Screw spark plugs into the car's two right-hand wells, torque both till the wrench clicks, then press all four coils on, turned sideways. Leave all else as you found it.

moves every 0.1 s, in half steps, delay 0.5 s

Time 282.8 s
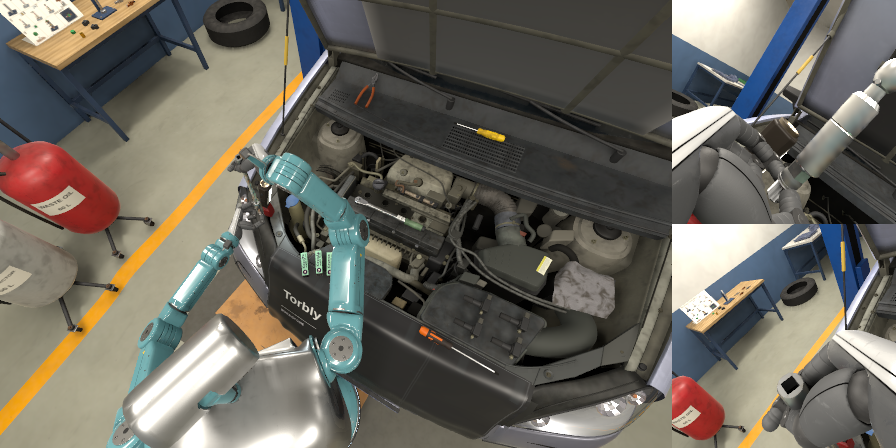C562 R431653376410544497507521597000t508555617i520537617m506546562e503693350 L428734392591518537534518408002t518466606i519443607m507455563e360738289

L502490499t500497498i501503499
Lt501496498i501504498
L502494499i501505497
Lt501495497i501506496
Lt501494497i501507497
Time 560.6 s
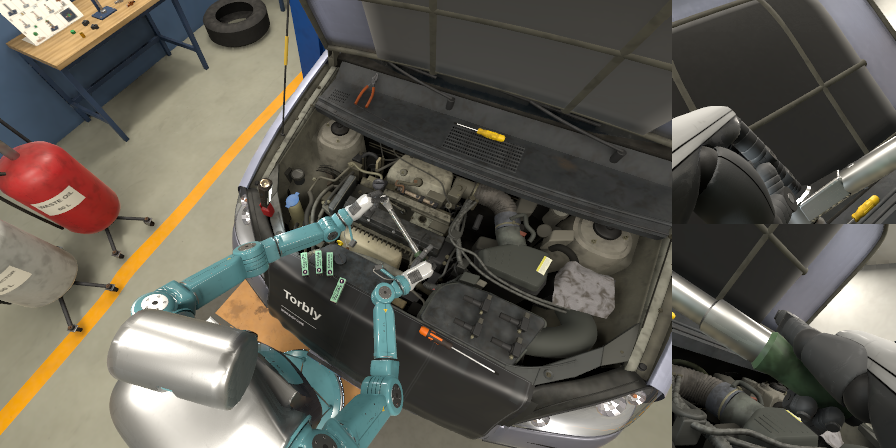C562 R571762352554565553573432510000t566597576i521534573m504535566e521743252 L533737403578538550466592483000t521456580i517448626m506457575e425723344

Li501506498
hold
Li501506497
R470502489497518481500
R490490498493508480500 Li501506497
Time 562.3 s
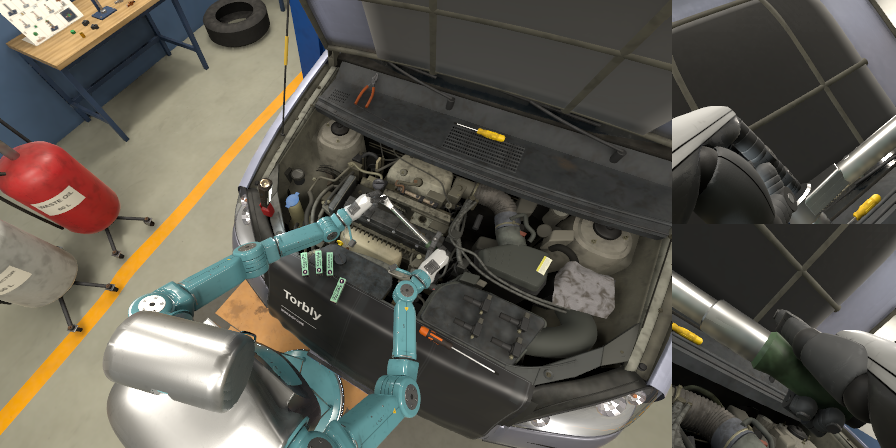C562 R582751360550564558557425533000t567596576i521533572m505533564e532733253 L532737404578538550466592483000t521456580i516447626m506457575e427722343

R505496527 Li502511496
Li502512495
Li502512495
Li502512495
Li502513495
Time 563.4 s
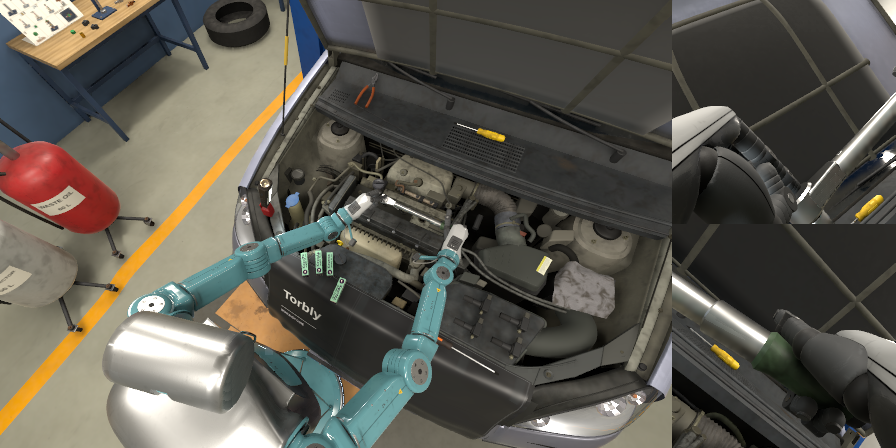C562 R593741373539570560541428557000t567596576i521533572m505533564e537715266 L532737405578537551467593483000t521456580i516447626m506457575e429721343

L495538507i501508496
R473506494 L492536507
L492532507i501505497
R474504491501512492500 L492530507i502508496
R474504491 Li502509496
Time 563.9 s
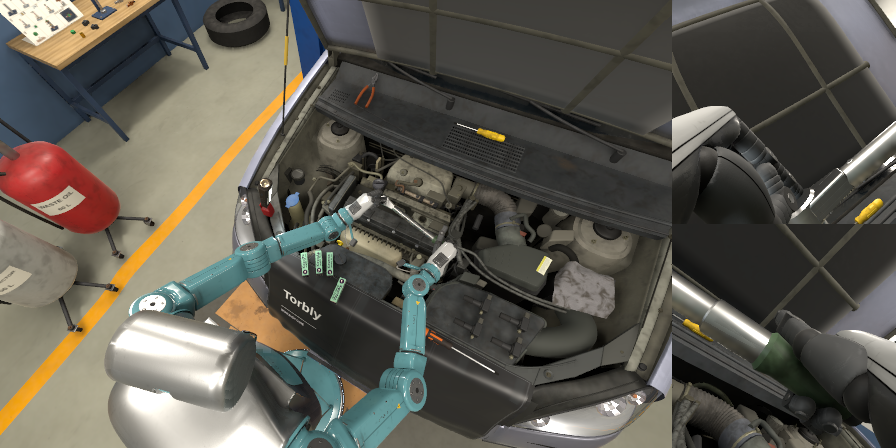C562 R586751362546569556560429537000t566597576i521534574m504535568e534729256 L533736404578537550467593483000t521456580i517454624m506457575e428721343

L495526507
hold
R472504490 Li501511496
R467508484502516490500
R462512478503520492500 Li501512496
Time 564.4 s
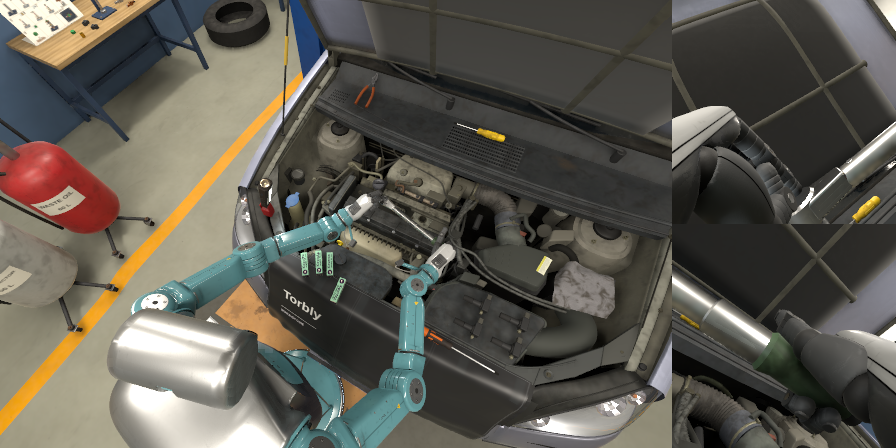C562 R586752362545570555562431537000t566597576i521535575m504535568e534730255 L532736403578538550466592483000t521456580i517449625m506457575e425724344

R459516475505522493500
R459516475506522492500
R463510479 Li502512495
Li502512495
R471504485
hold
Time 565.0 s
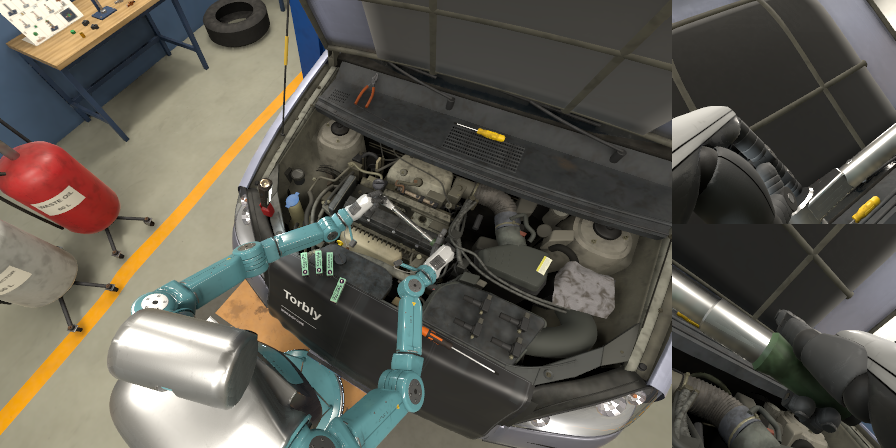C562 R584753361546570554564432534000t566597576i521535575m504536569e533732255 L533736403578538550466592483000t521456580i517450625m506457575e425724344

L492528507i502513495
hold
R471504485502516487500
R470508484502520487500
R467512481504524489500 Li502513495
R467514481504526489500
R467514481504526489500
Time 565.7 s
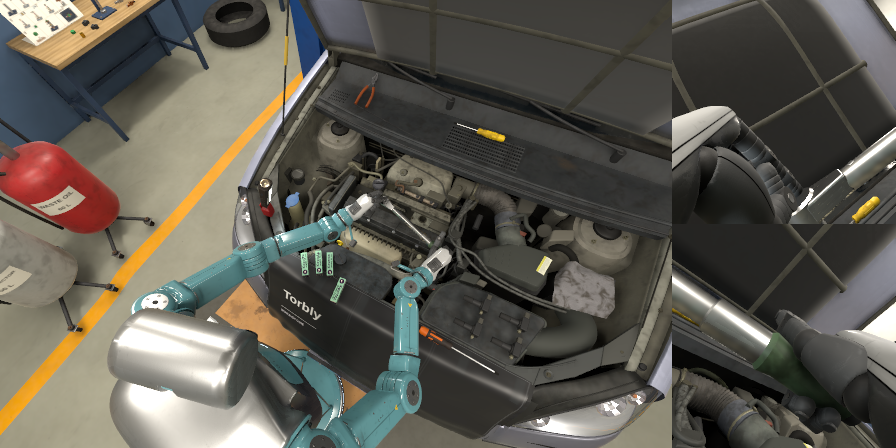C562 R583755359547570553566432532000t566597576i521535575m504536569e532733254 L533736403578538550466592483000t521456580i517451625m506457575e425724344

R469512482501524489500
hold
R474506486501520486500
Li503513494
L491530508
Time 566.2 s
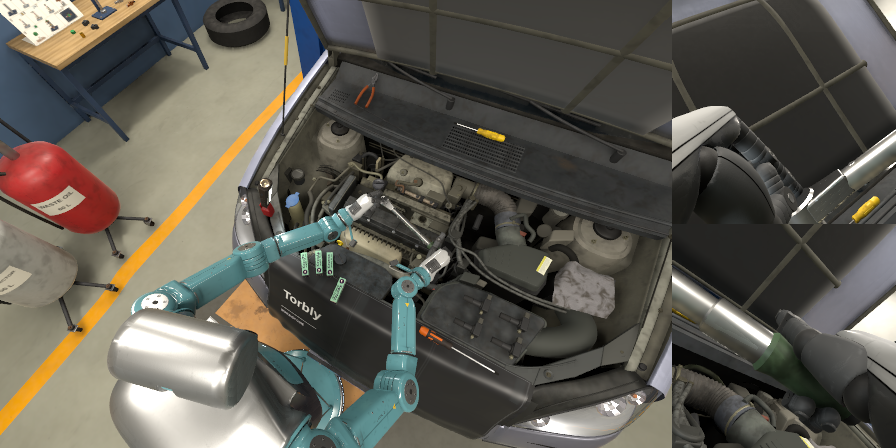C562 R582756359549570552568432528000t566597576i521535575m504536569e530735255 L533736403578538550466592483000t521456580i517452625m506457575e425724344

Li503514494
hold
hold
R471510483502524487500
R469514479502528487500 Li503516493
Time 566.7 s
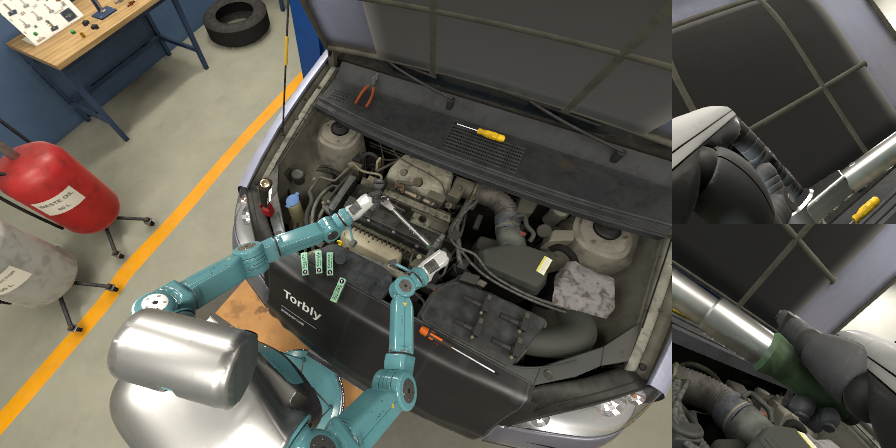C562 R582756358549570551569433526000t565597576i521534575m504536569e529735255 L533736403578538550466592483000t521456580i517451625m506457575e425724344

R467516478502530487500
R469514479502528487500
R471512483502526487500 Li503517493
hold
R474508483498524486500
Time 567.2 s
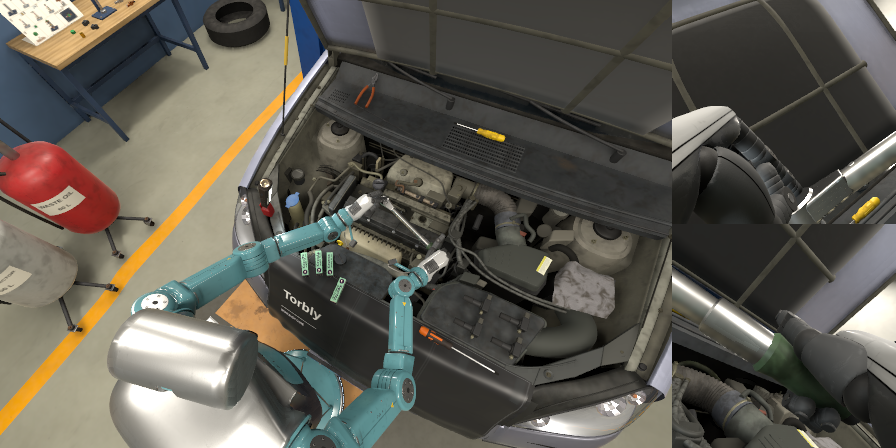C562 R581757358550570551570433524000t565597576i521534574m504536569e529735255 L533736403578538550466592483000t521456580i517450625m506457575e425724344

hold
L491532508
hold
hold
R474510483501526486500
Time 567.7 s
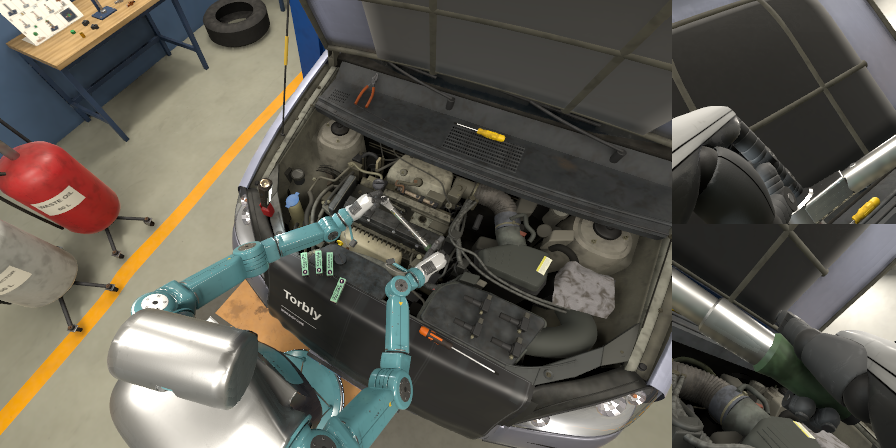C562 R580758357551570550572434521000t565598576i521534574m504536569e527736256 L533736403578538550466593483000t521456580i517452625m506457575e425723344

R470514481504532486500
R469516479504534486500 L491532508
R469516479502534485500
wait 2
R474510483 Li503515493
L491532508
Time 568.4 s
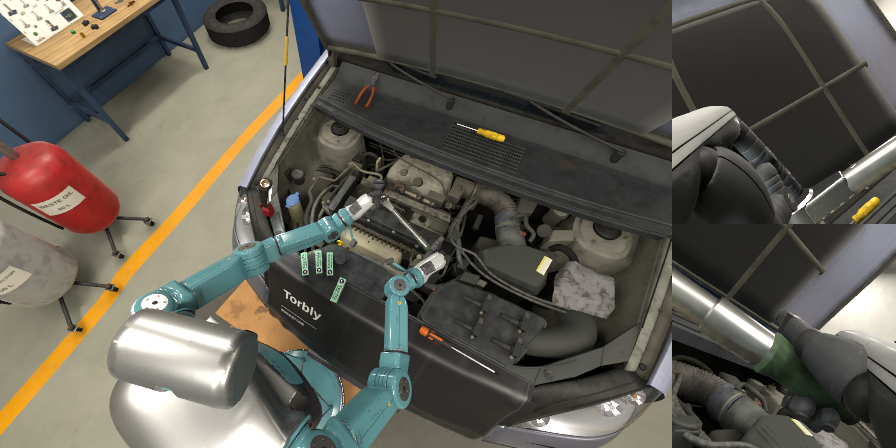C562 R580759357552570549573434518000t565598576i521534574m504536570e526737256 L533736403578538550466593483000t521456580i517452625m506457575e425723344

hold
hold
R473512481501530486500 Li503517492
R469516479502532485500
R467518478502534485500 Li503517492
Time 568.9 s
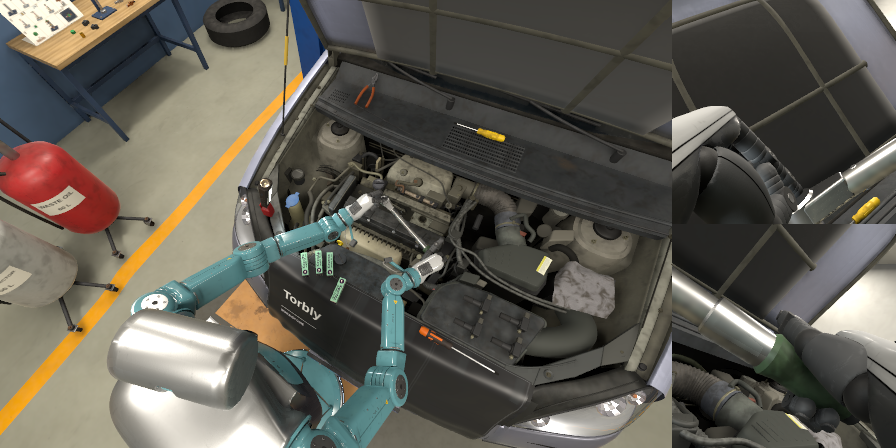C562 R579759356554569548573434514000t565598576i521533574m504536570e524738257 L533736403578538550466593483000t521456580i517452625m506457575e426723344

R467516478502534485500 Li503518492
hold
R473512481
hold
Li504519492
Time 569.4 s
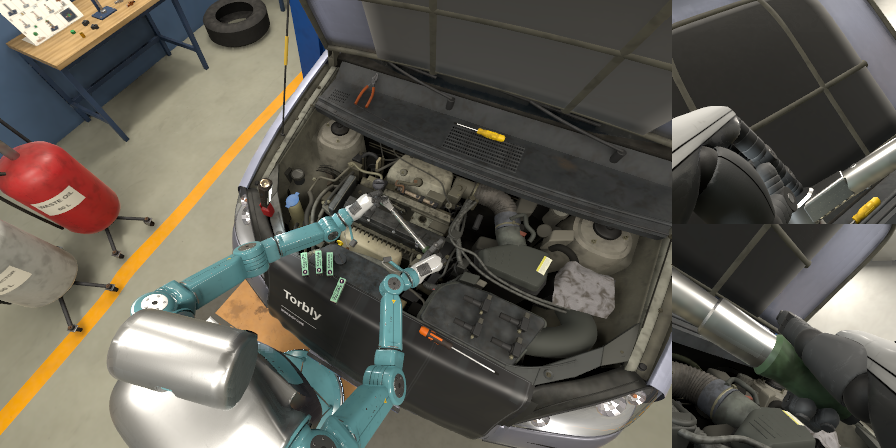C562 R578760356555569548574434510000t565598576i521533574m504536570e523738258 L533736403578538550466593483000t521456580i518450625m506457575e426723344

hold
hold
R469514479500530484500 Li503516493
R465516478501534483500
R463518476502534485500
R465516478501534483500
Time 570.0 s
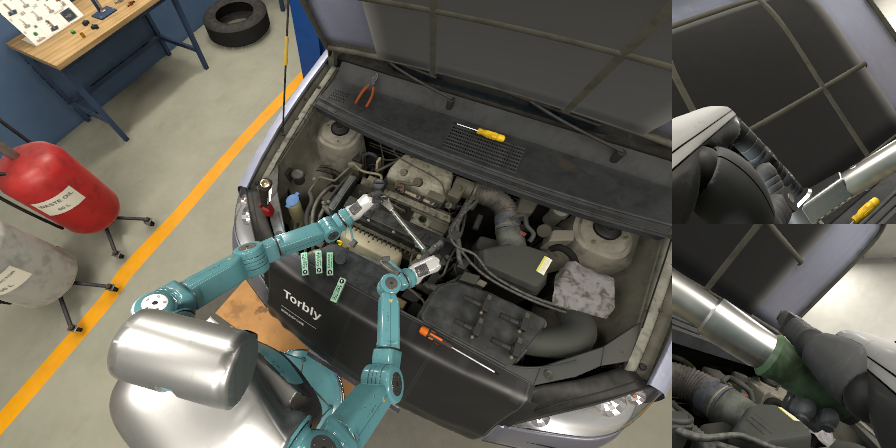C562 R578761355556568547574434507000t565598576i520532574m504536570e522738259 L533736403578538550466593483000t521456580i517452625m506457575e426723344

R466514479
hold
hold
R482502489494514484500
R493490495491500484500
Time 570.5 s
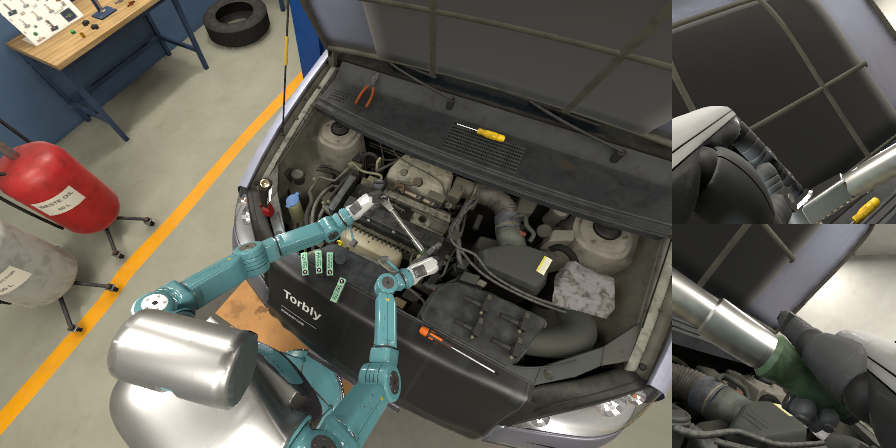C562 R577762354558567546575433502000t564598576i520532573m504536570e520739260 L533736403578538550466593483000t521456580i517452624m506457575e426723344

R499484498490492482500e519494489
R498480501490488482500
R500478503490484482500
R500476506490478485500
R501474510491474487500
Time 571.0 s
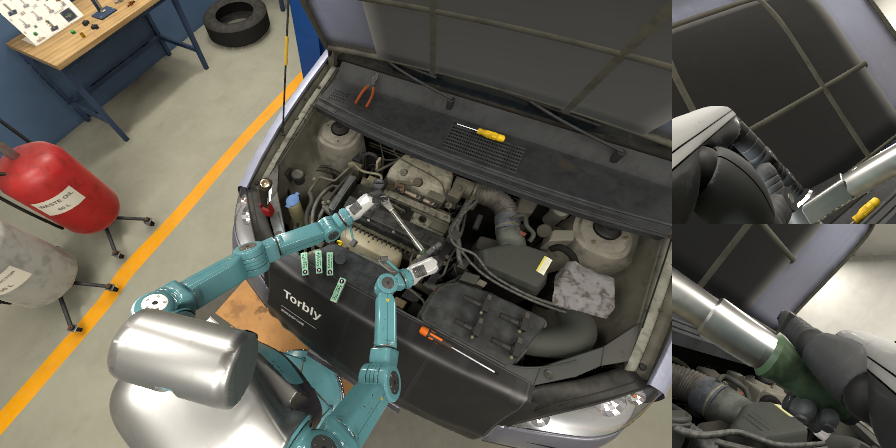C562 R577761355557567547574433505000t564598576i521532573m504536570e520739259 L533736403578538550466593483000t521456580i517452625m506457575e426723344

R502476511492474488500 L492534507
R497484505494484490500
L495534507i504517492
R490500498499500493500 L497534508
L497536508
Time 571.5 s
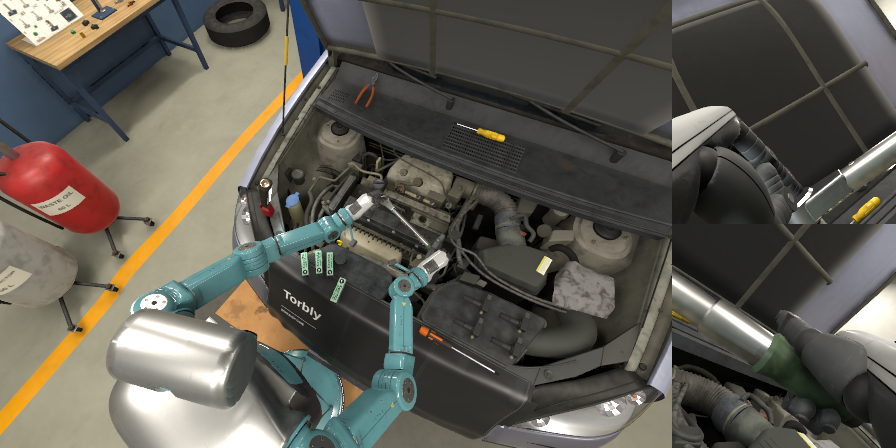C562 R582756359548569553568432526000t565597576i521532573m505534568e529735255 L533736404578538550466593483000t521456580i517451625m506457575e426723344

hold
Li504518491
R492504499
R497500505498496494500
R503496513496492493500
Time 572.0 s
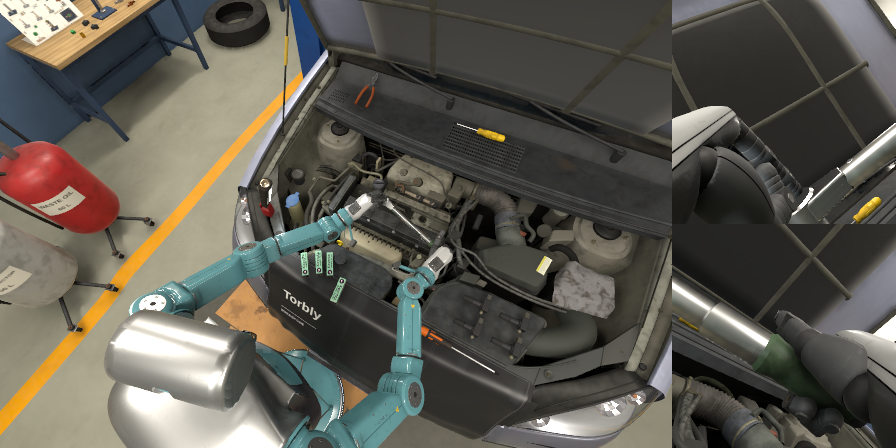C562 R583753360545569556564431534000t566597577i521533573m505533565e533732253 L532736404578537550466593483000t521456580i517451625m506457575e427722343

R508492515495492491500 Li505520490
R508494515493492492500 Li505521490
R505496512
Li505522489
R498504504496500495500 L501536507i505520491
R498506504
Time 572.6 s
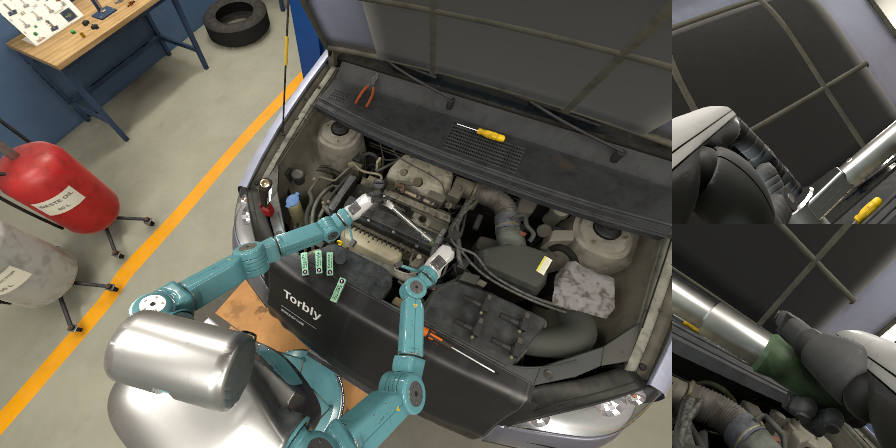C562 R584752362544569558561430537000t566597576i521532572m505533565e534731254 L532736404578537550467593483000t521456580i517450625m506457575e427722343

Li505521490
hold
hold
L494532505i505521490
L484524500
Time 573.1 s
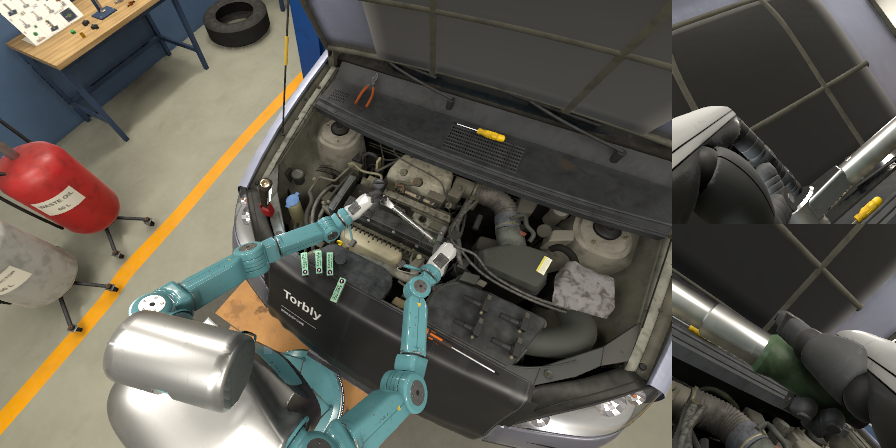C562 R585750363543569559559430540000t566597577i521532572m505533564e535729255 L532736404578537550467593483000t521456580i517450625m506457575e427722343

L470510497i505522490
L458492492497500505500
L454476487i504515491
L454460484i501504498
L463468488i499495502
L475480493i499493503
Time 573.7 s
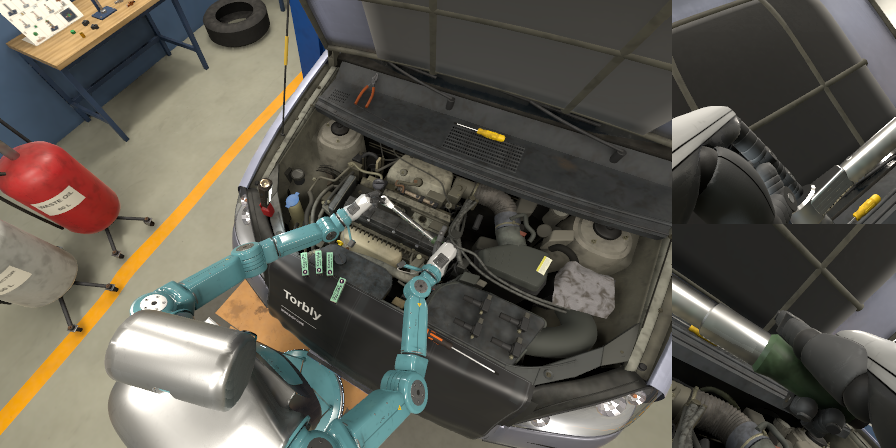C562 R586750363542569559559429540000t566597576i521532572m505533564e535729255 L531736403577539550465592482000t521456580i518456623m506457575e424724344

L487492498i499496502
L494498500i499494503
Li499495502
Li499496501
L500500500
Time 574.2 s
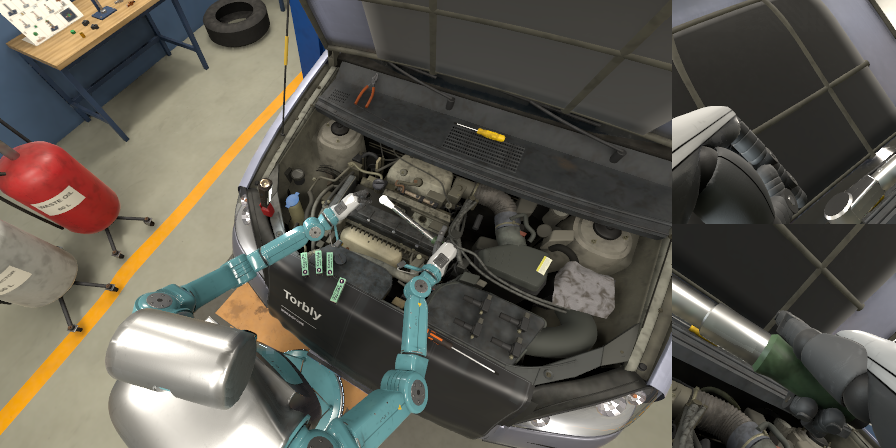C562 R586750363542569559559429540000t566597576i521532572m505532564e535729254 L520730400576541550463591481000t521457581i519461621m506457575e411738339

L500496500503500500500i500498501
L500490500507500502500
L501482502514500504500
L504474502522498507500
L507464502531498508500
L508452501538500510500
L508444501545500511500e497472530
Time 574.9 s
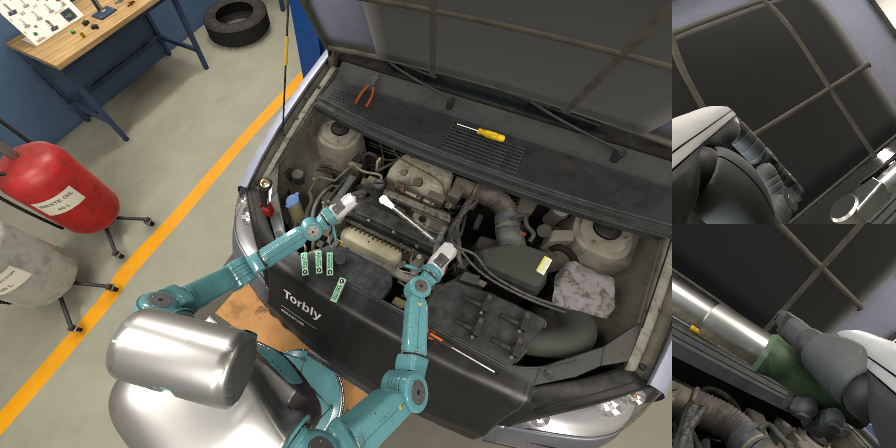C562 R586751364542569559559430540000t566597576i521532572m505532564e535729254 L519729400576541550463591482000t521456580i518455624m506457575e411739338

L507438496552498513500e498472528
L509434492559498515500e496466532
L508428491566500514500e493458538
L507428486570500516500e492452539
L505432482574500518500e487448540
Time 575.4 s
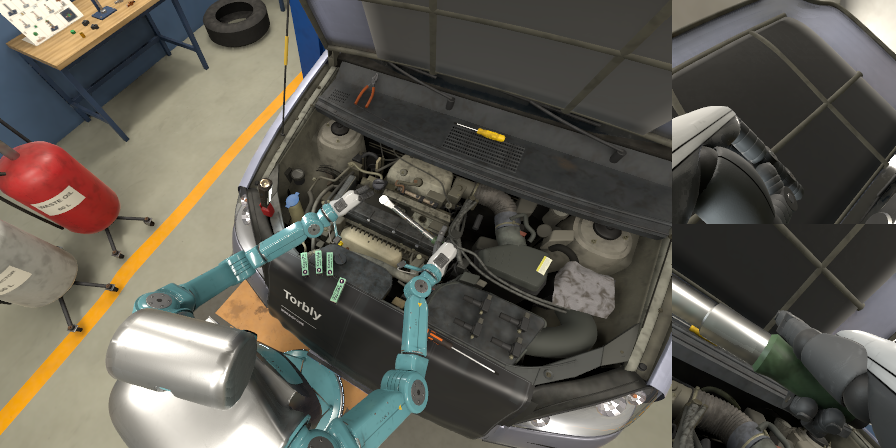C562 R586751364542569559559430540000t566597576i521532572m505532564e535729254 L521721401574533559458591502000t521456580i518453624m506457575e411735342

L503436479578500519500e486444539
L502442477579502521500e485442537
L500450479582502524500e482438537
L495462483583500525500e479438534
L491472489583500525500e477436531
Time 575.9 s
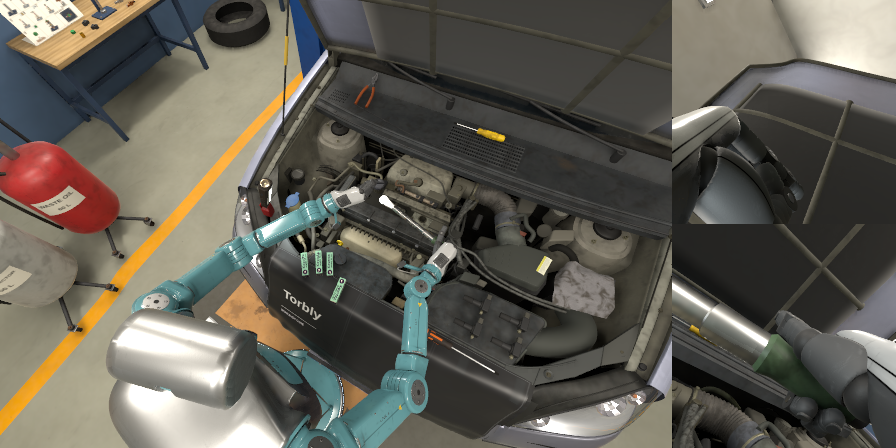C562 R586751364542569559559430540000t566597576i521532572m505532564e535729254 L523702399570506571446570547000t521456580i518453624m506457575e410726351

L486482496580498528500e476436527
L483492505577496531500e476438524
L479498516576496532500e470440518
L473504527571494533500e472442517
L467504535566492533500e469444514
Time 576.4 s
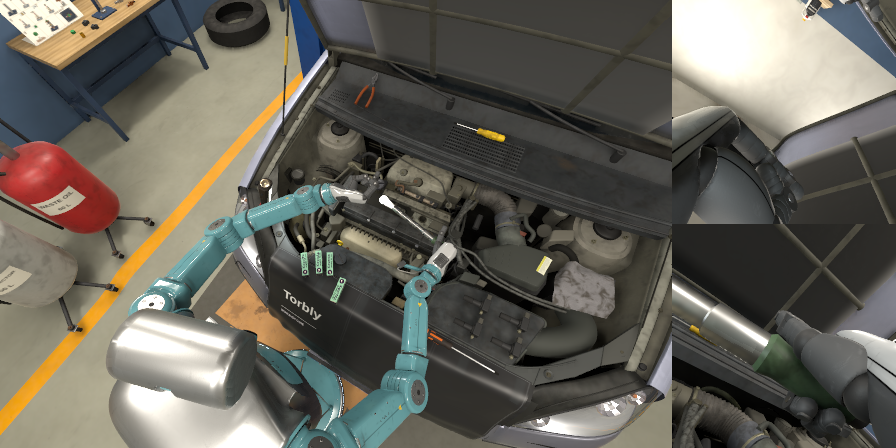C562 R586751364542569559559430540000t566597576i521532572m505532564e535729254 L523686393573470561438508578000t521456580i518453624m506457575e405711360

L463504540563490533500e471448509
L460504548559490531500e474452507
L458502550552488529500e471458504
L457500551546488526500
L460496548541488523500
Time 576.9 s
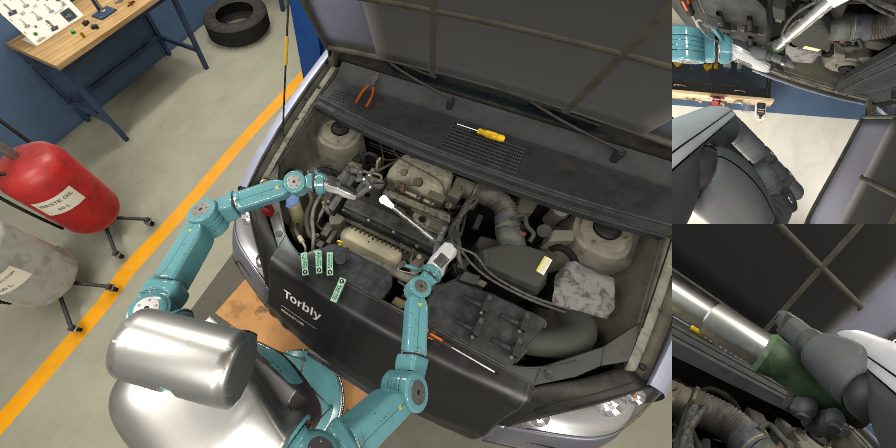C562 R586751364542569559559430540000t566597576i521532572m505532564e535729254 L519684394582456536443441557000t521456580i518453624m506457575e398695366

L462496544533488519500
L466496537527490516500e480480499
L471496531522492513500
L480496523516494510500
L486496515510496505500
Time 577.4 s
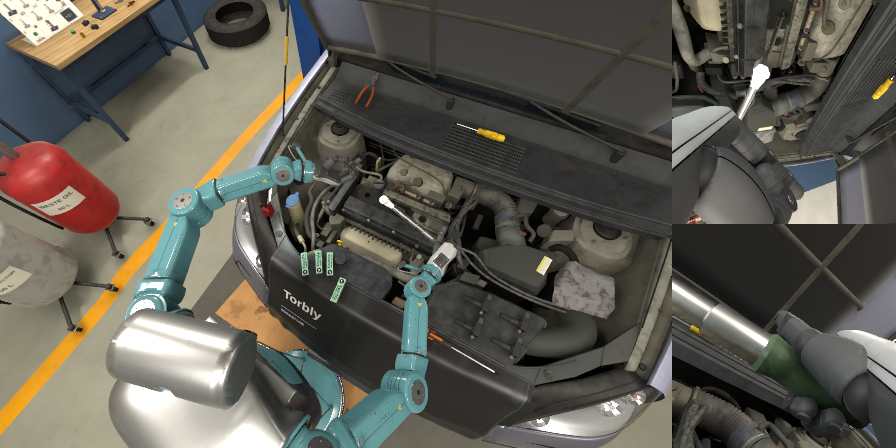C562 R586751364542569559559430540000t566597576i521532572m505532564e535729254 L509685406590465524461409512000t521456580i518453624m506457575e390684368

hold
L498500501501498502500
L500500500
L500500500
hold
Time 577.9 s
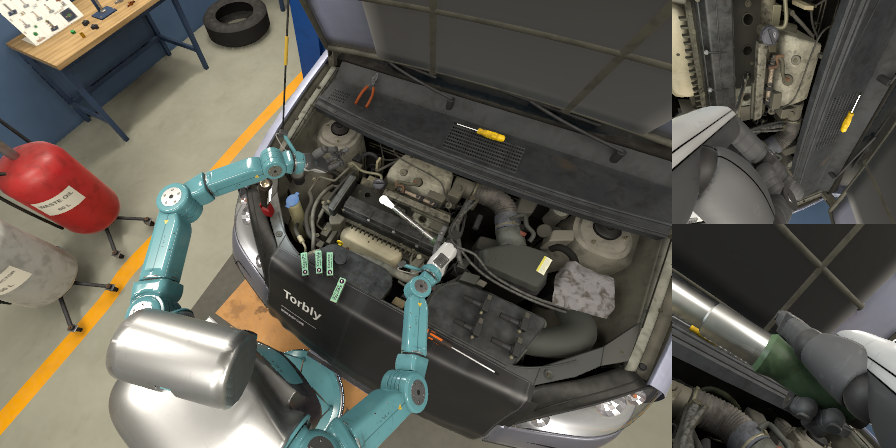C562 R586751364542569559559430540000t566597576i521532572m505532564e535729254 L501684415593472523474404487000t521456580i518453624m506457575e386678368

hold
hold
R497502505 B500502498
R495502510495500494500 B499505494
R493500517495498494500 B499507491
R493500519495496497500 B499509488
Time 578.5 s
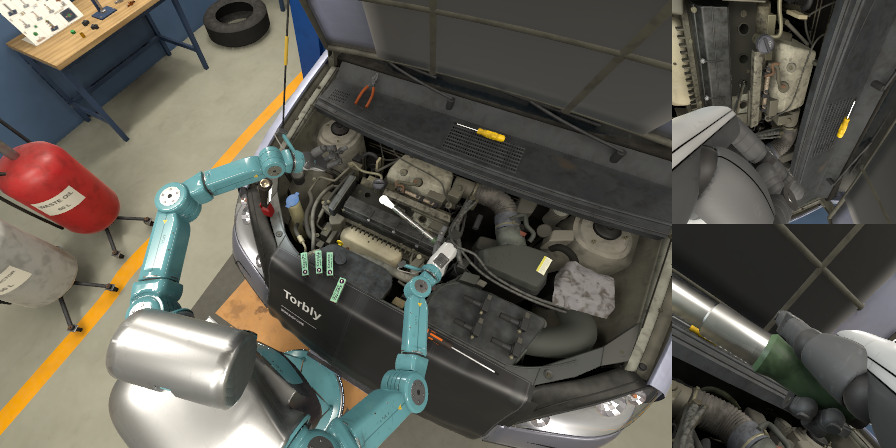C562 R586751364542569559559430540000t566597576i521532572m505532564e535729254 L500684416593472524476404485000t521456580i518453624m506457575e386677367

R493502522495496497500 B499512485
R493502525493496495500 B499514483
R491500526495494494500 B499514482
R492500528495494494500 B498514482
R492502528495496497500 B498514482
R493502525495496497500 B499514482
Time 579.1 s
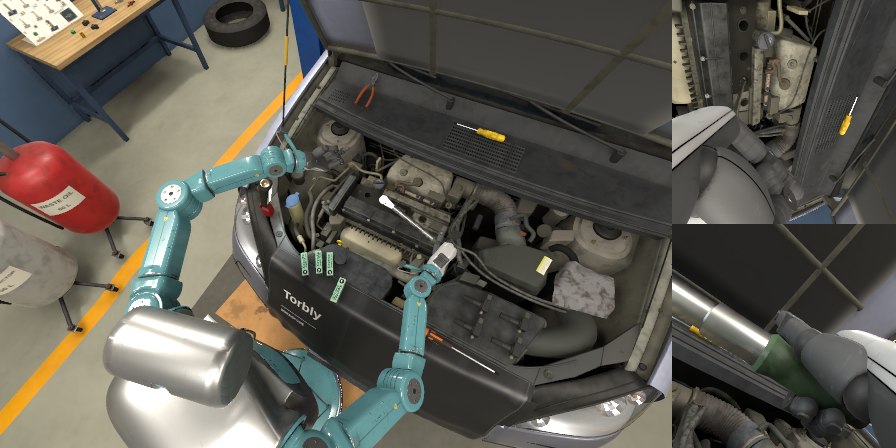C562 R586751364542569560559430540000t566597576i521532572m505532564e532728255 L502684415594472522475404485000t521456580i518453624m506457575e386677370

R494500524495496494500 B499513484
R496502522495496494500 B499511486
R495502518495496497500 B499509489
R496500511 B499506492
R497502508 B499503495
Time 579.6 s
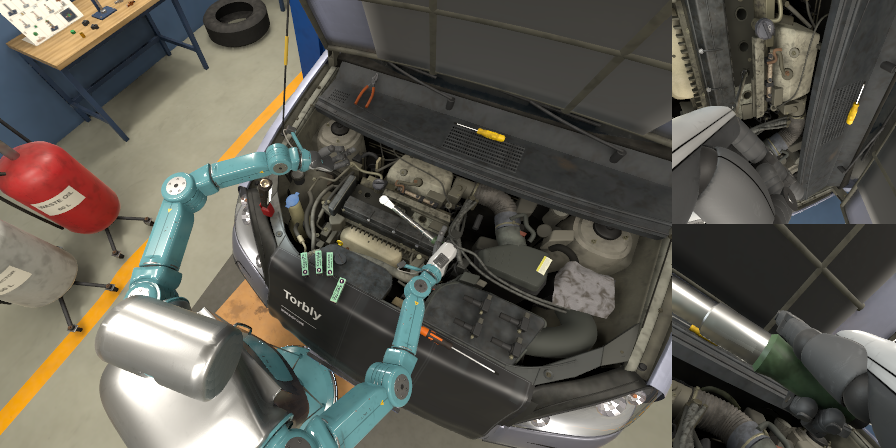C562 R586751363542569559559430540000t566597576i521532572m505532564e524726258 L506684414595472515474404487000t521456580i518453624m506457575e388677376

hold
hold
R500502500495502494500
hold
hold
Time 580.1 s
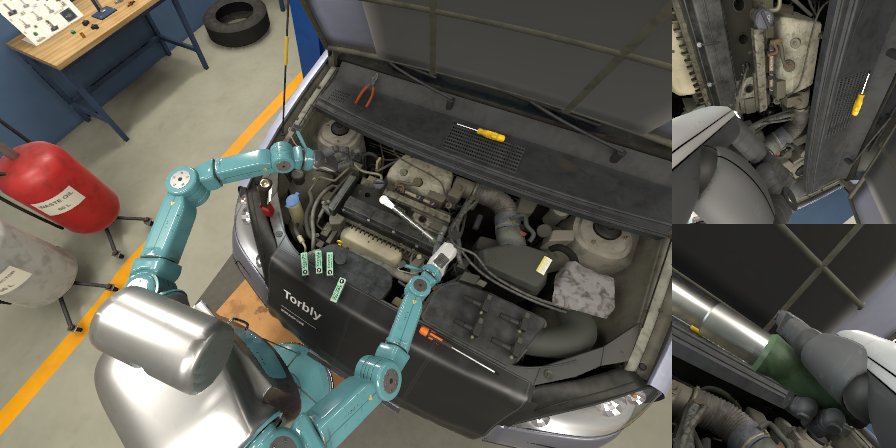C562 R586751363542569559559430540000t566597576i521532572m505532564e518723262 L509684413596472511474404488000t521456580i518453624m506457575e390677381

R500500500500500500500
R500498500 L500502500
Re506506495 L500506500e501514502
R499498498 L500512500e500524503
Re515516490 L500518500e501530504
